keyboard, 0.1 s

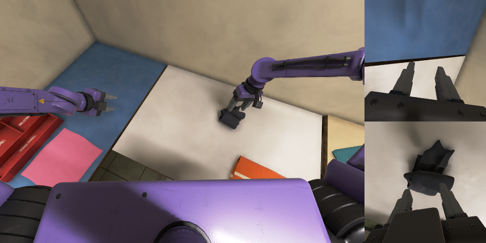R 250 578 356, -15 98 -9, 98 16 13, 56. L -309 540 357, 24 82 52, 33 -57 75, 42. Base. Camera 1460, 0 90 44, 100 0 0

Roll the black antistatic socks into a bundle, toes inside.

R> a1 r1 s2 i1 e7 l2
